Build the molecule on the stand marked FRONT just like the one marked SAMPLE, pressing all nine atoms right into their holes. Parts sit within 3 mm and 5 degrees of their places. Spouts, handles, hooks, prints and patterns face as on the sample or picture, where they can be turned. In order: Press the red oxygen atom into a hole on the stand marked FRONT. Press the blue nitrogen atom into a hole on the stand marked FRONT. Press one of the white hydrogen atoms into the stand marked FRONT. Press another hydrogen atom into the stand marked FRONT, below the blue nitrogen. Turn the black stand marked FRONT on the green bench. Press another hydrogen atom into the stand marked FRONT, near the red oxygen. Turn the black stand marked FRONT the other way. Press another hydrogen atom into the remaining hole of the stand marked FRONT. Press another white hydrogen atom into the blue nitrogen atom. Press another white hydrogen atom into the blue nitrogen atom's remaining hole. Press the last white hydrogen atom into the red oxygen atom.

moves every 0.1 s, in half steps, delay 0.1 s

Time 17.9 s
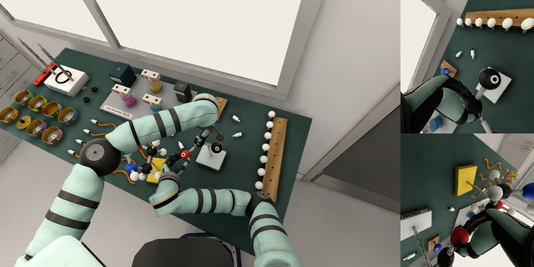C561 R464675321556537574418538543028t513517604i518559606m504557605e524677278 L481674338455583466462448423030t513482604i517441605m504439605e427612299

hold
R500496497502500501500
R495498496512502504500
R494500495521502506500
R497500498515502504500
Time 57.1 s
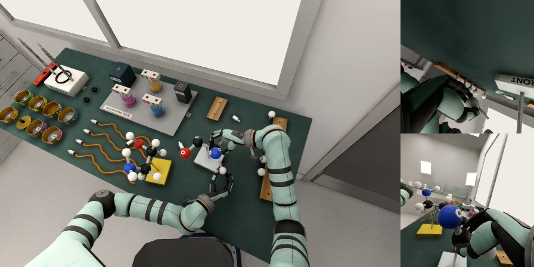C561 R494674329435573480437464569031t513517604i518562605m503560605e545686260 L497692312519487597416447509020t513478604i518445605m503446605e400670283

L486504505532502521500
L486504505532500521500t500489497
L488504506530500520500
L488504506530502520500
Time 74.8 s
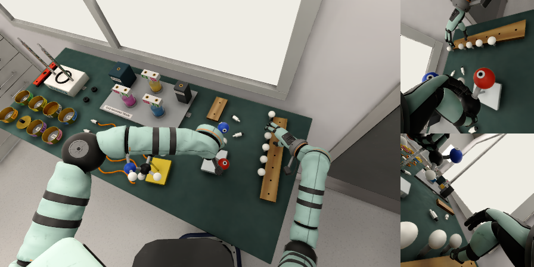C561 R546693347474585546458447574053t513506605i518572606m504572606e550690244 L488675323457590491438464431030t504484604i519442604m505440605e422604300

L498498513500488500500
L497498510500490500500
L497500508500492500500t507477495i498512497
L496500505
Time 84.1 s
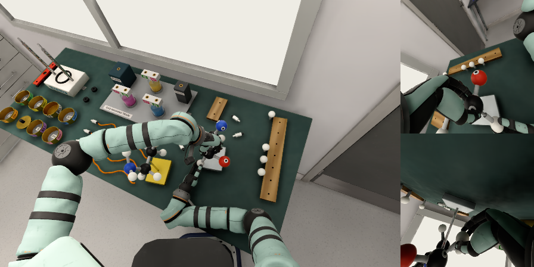C561 R477692320556447564490572569019t513522604i518553606m503554605e523686267 L488673325483598492407481467030t513483604i518441605m503440605e404619302

hold
R501498498
R504498498
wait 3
R500496497501502498500
R500496497504502498500
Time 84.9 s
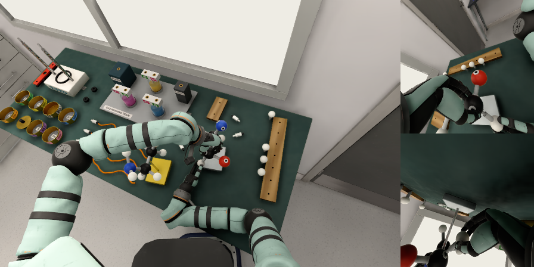C561 R478692320556447564490572569019t513522604i518553606m503554605e524686267 L488673325483598492407481467030t513483604i518441605m503440605e404619302

R501494498 Lt498484496m501506498
R503492500
R504490501
R506488502
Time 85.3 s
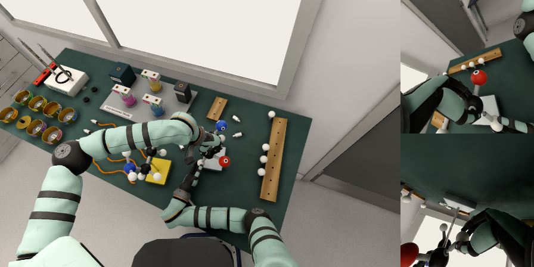C561 R478691320556445562491571570019t513522604i518553606m503554605e523686267 L488673325483598492407481467030t513484604i518441605m504440605e404619302

hold
hold
hold
R506488499502502501500t502524491i499482493m501492497 L495504496498500499500t501475493i500514496m500509497
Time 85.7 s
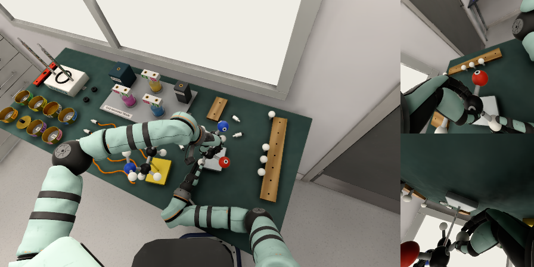C561 R478691320556445562491571570019t513522604i518553606m503554605e524686267 L488673325483598492407481467030t512483604i518441605m504440605e404619302

R509482502502502504500t502527490i499481492m501491497 L492508497t502470490i499518494m500511496
R510480503i499480492 L490510497t503469489i499520493m500513495
R510480503500500503500t503526490 L490514497500498500500
R510478503t504526490m500489496 L488518496t504470489i499521493m500513496
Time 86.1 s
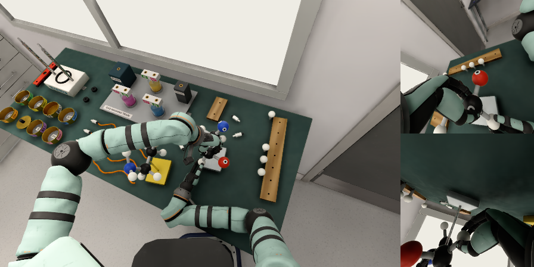C561 R479689320557447562490571570018t512524604i517554606m504555605e525686267 L488673325484598492407483467029t511481604i518440605m503439605e402620302

R511478506503502502500 L486520495497498500500
R511478506e509490514 L488520496
R509482504
hold
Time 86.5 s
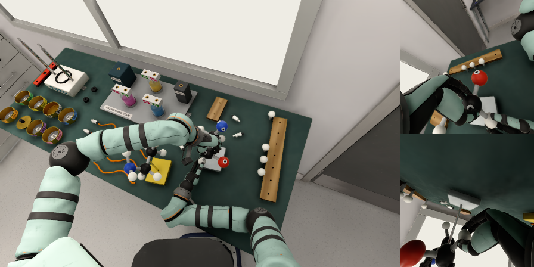C561 R479688320558448563489571570018t512526603i517556606m503557606e525685267 L487673324486599491407484466029t512481604i518439605m502438605e401620302

hold
R505494504502500497500t501512496i500488496m501493498 L497508498500502503500t501485497i500511498m501507499
R499502502t499500500i500499500m500499500 L503498500t499500500i500501500m500501500
R500502500501500498500t500499500i500501500m500501500 L504496498502502501500t500501500i500499500m500499500
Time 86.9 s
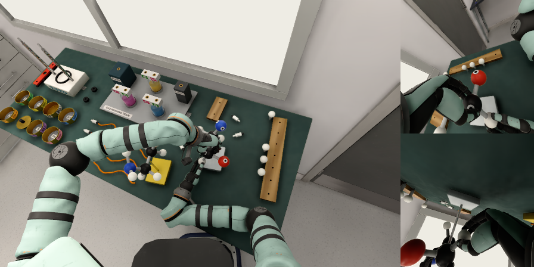C561 R479689320557447562489571570018t512526604i517556606m503557606e525685268 L487673325486599491407484466029t513481604i518439605m502439605e401620302

Ri500503500m500502500 Lt500501500i500498500m500498500
Rt500500499i500503500m500503500 Li500497500m500497500
Rt500499500i500503500m500504500 Lt500501500i500497500m500497500
Rt500492500i500509499m500508500 Lt500509500i500492500m500491500
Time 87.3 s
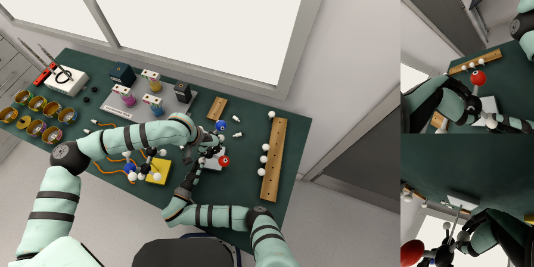C561 R479689321557446562490571570023t512523604i518558606m503559606e525685268 L488673325485599492407483467034t512484604i518437605m502437605e402620302

Rt501485500i500512499m500511499 Lt501512500i500492500m501491500
R492498497t501488500i500509499m500508499 L500490500t501509500m501494500
R485500494 L501480498t500504500
R480502487496502505500 L503464500502498497500
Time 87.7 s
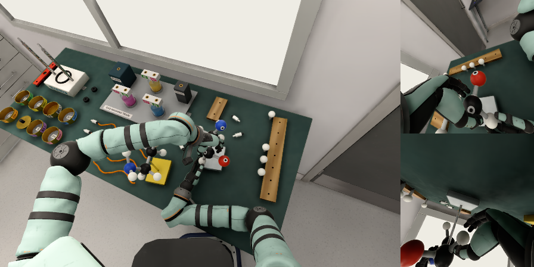C561 R478689320557446562490571570046t512511604i518569605m503569605e523685268 L488672325485599492407483467052t513494604i518429605m503428605e402619302

R484502481493502510500m501500500 L503450500505494494500
R520500480488500519500 L497452498508492489500
R559496482484500528500 L492460494512490487500
R584496485483500530500 L489468494514488485500
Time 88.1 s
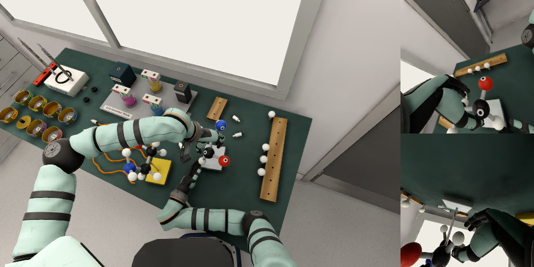C561 R480690317563458565482574565048t513509604i518569605m504570605e528688263 L488663325492600496408491462053t512494604i518429605m503428605e397614302

R591496489484500531500 L489474494514488485500
R592494494484502531500e592488481 L486478495514490485500
R591494499483504530500e590480483 L484478495515488484500
R589494505482506527500e586476482 L482478494514488481500
